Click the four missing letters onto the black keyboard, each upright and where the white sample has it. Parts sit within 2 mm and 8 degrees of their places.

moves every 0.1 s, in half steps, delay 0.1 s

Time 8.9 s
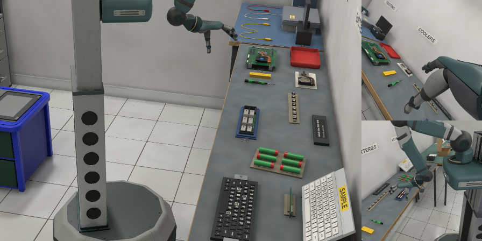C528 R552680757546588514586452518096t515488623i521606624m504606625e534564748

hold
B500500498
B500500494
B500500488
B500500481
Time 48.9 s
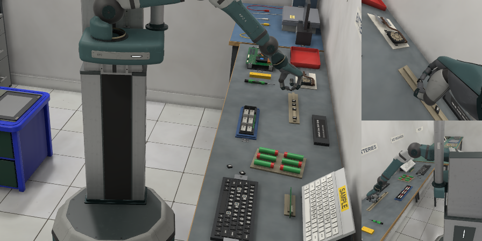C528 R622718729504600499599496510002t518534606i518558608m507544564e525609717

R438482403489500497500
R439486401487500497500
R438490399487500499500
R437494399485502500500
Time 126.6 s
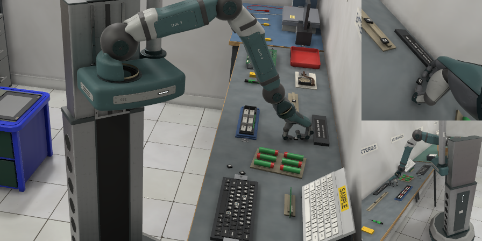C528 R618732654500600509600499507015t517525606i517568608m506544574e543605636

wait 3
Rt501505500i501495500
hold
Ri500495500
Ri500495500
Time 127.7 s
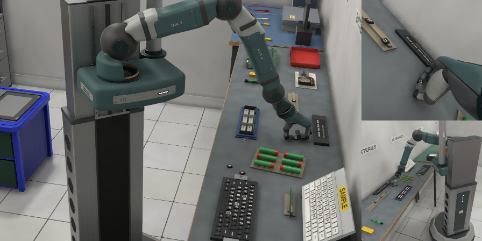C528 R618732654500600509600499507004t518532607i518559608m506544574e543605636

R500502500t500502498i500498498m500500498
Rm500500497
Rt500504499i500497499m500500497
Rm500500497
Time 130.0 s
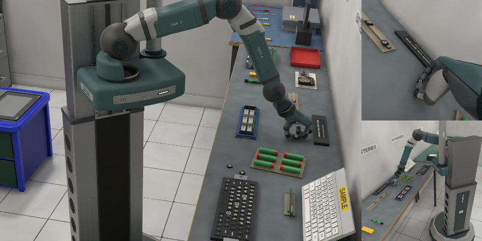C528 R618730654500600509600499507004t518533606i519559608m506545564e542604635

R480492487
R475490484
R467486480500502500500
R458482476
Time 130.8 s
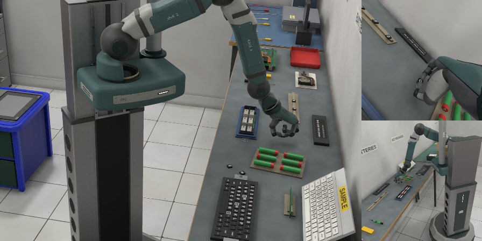C528 R599724644500600508600500502004t518533606i519559608m506545564e536589630

R410484453500508500500
R413490448498508501500
R420494437494506502500
R430496426490504503500
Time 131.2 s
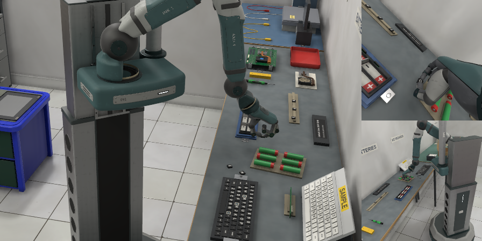C528 R580721634501600507600499497004t518533606i519559608m506545564e531582625

R443498414486502502500
R453500407484502502500
R462500403484504502500
R469498398484506500500
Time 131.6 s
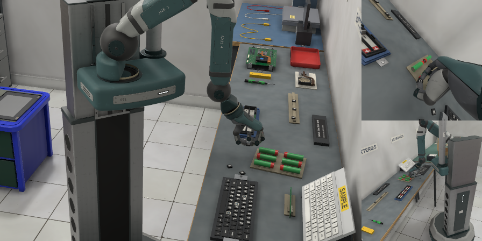C528 R567720613500600496600500494004t518533606i519559608m506545564e529580614

R475498397484508500500
R479500396484508502500
R479500396484508502500
R479500394484508502500
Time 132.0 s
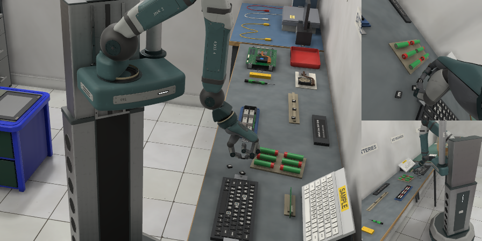C528 R563720593498599486599500489004t518533606i519559608m506545564e526579601

R480500393482506503500
R483500395482506503500
R481502395482506503500
R482506399482504503500
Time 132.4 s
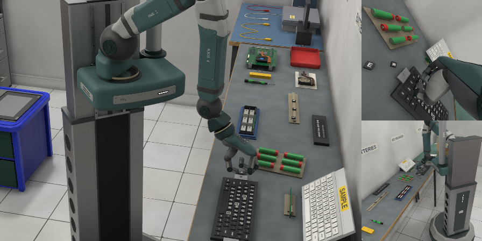C528 R559720571496597474599500484004t518533606i519559608m506545564e522581588

R484510413484502502500
R487514431486502502500
R491518453490500501500
R494520471492498500500
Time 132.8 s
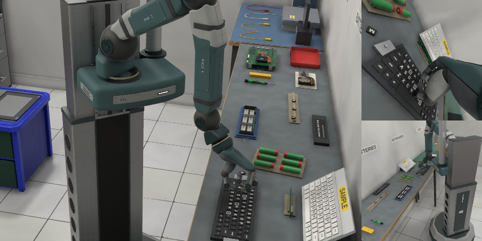C528 R556722553494593464599500483004t518533606i519559608m506545564e520585580

R496512485
hold
R498500501500500500500
hold
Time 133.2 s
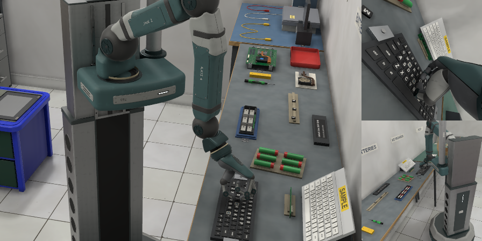C528 R555725551494592461599500484004t518533606i519559608m506545564e521587578

R500500500
hold
Rt500501499i500495497
hold
hold
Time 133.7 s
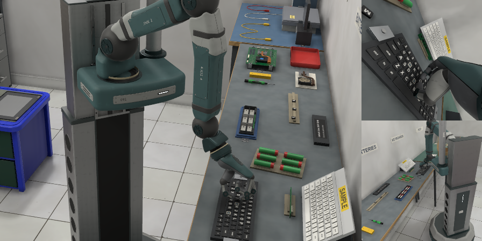C528 R555725551494592462599500484004t518533607i518559608m506545564e521587578

R501508504
R502514506500498500500
R501514504
R501512502
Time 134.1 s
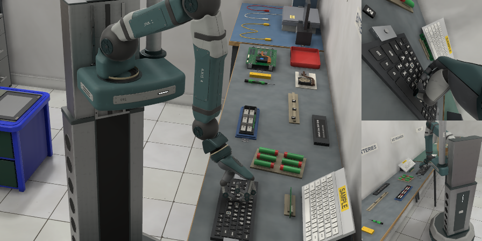C528 R555727551494592461599500484004t518533607i518559608m506545564e522589578

hold
R500502500
hold
hold
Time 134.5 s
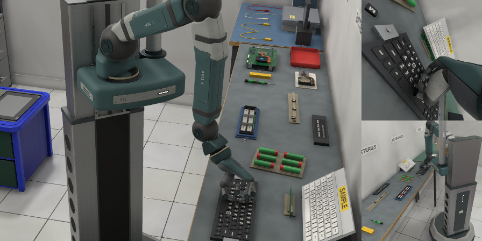C528 R555728552494592461599500484004t518532607i518559608m506545564e522590578

hold
Ri501498499
Rt501500500i500499500
Rt500497500i500502500
Rt500495502i499504500
Rt499493499i499510500m500499502
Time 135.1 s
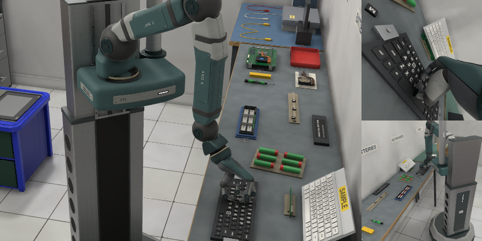C528 R555728552494592461599500484007t518531606i518560608m506545564e523590578

Rt499492500i499511500m500499505
Rt498492500i499507500m500500506
Rt499499500i499504500m500500506
Rt500502500m500500505
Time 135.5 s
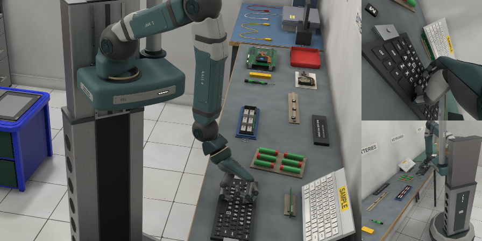C528 R555728552494592461599500484019t517523606i517570607m506544570e523590578

hold
Rt500502500
Ri500499500m500500501
hold
R499492504i500498501
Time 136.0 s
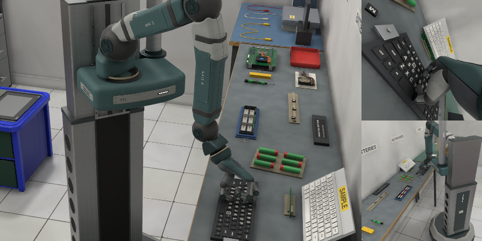C528 R555728552494592461599500484016t517526606i517570607m506544574e523590578

R500480515500498500500
R498470536504496499500i500499500
R496468566510496497500
R496474588514498498500
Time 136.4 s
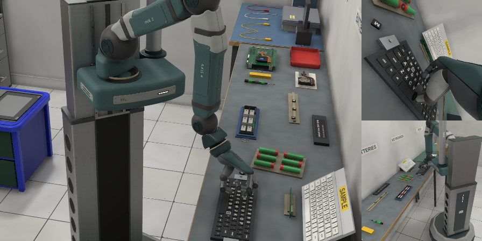C528 R555722560496593464599499486015t517526606i517568608m506544574e522584583

R496484599516498498500
R496494603518496497500
R497500609518494499500
R497508607518494499500
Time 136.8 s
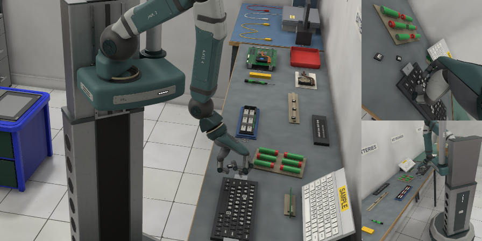C528 R554720582498597476599499489015t517526606i517568608m506544574e524580595

R498514604518494499500
R498522590515492500500
R497528565506490500500
R499524540502492499500
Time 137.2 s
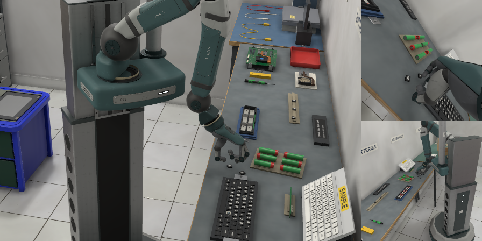C528 R553725601499599485600500495015t517526606i517568608m506544574e531584604

R501512518502496499500
hold
hold
hold
hold
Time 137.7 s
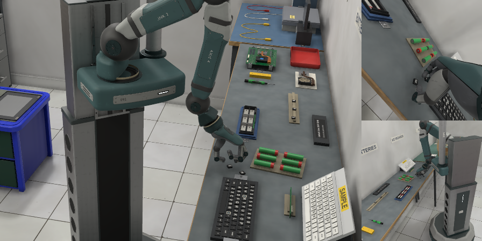C528 R553726603500599486600500497015t517526606i517568608m506544574e532586606

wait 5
R499500498
hold
hold
hold
R502512501
R504524501
R504522501499500498500
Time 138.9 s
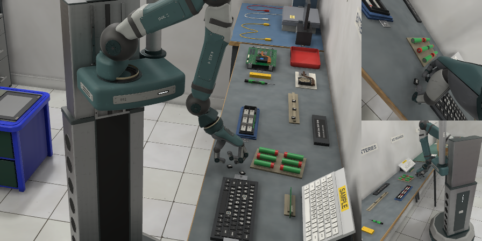C528 R554729603500599486600500497015t517526606i517568608m506544574e534589606

R501516502
R500508500
hold
R500500500
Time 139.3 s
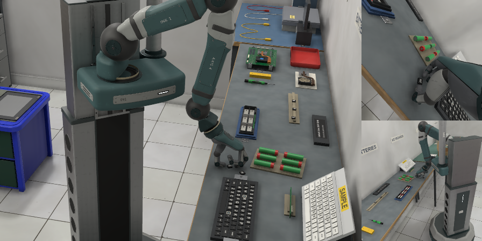C528 R554731603501599486600499497015t517526606i517568608m506544574e536591605

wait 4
R500502500
hold
hold
hold
Rt501504500i501495500
hold
hold
Rt500502500i500496501
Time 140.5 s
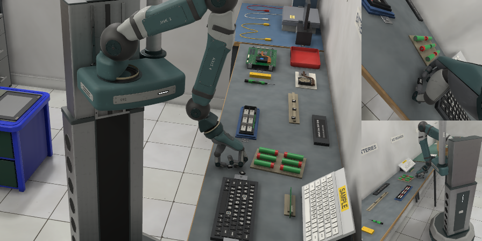C528 R554731603501599486600499497010t518529606i518564607m506544574e536592605

Rt500502500i500496501
Rt500502500i500496501
Rt500503500i500495500
Rt500503500i501495500
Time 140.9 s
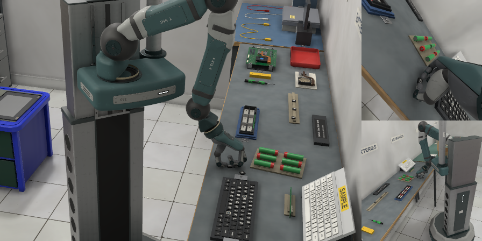C528 R554731603501599486600499497005t518532606i518560608m506544574e536591605

Rt500500499i500499499
Rt500502498i500497498m500500498
Rm500500497
Rt500503499m500500497
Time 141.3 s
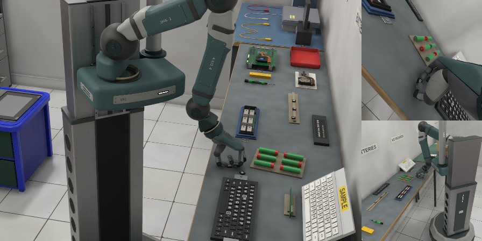C528 R554731603501599486600499497004t518532606i518559607m506544573e536592605

Ri501496499m500500497
Rm500500497
Rm500500497
Rt500501499i500498499m500500499
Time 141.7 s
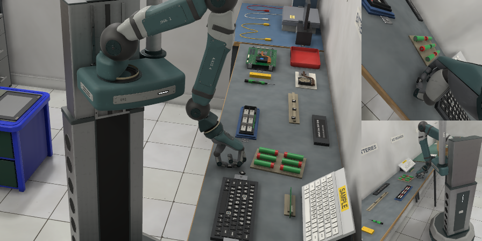C528 R554731603501599486600499497004t518533606i519559608m507544569e536591605

Rt500500499i499500500m500500502
Rt500498500i500502500
Rt500495502i500505500
Rt499495500i499505500
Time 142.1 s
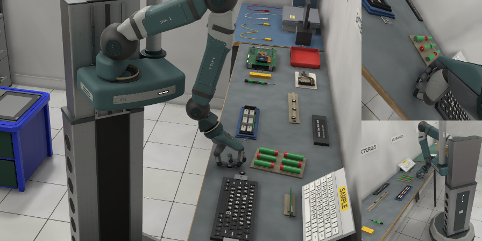C528 R554731603501599486600499497005t518532606i518560607m507544570e536592605

Rt500498500
hold
Ri500502501
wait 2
R500500500498496501500
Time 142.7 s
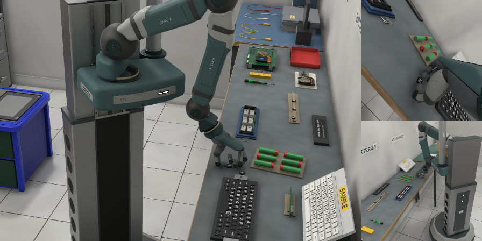C528 R554731603501599486600499497010t518529606i518564607m507544570e536592605

R500498500494492502500i499501501
R500500500494492500500i499501501
hold
Ri500501500
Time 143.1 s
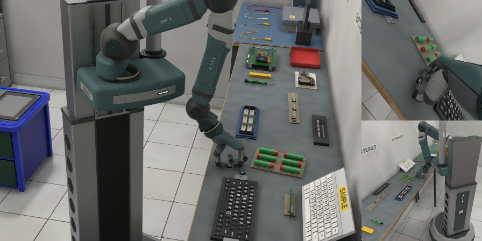C528 R554731603501598482600499502011t518529606i517565608m507544570e536592606

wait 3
Rt499505500i500495500m500500504
hold
Rt500504500i501495500
Rt500502500i500495500
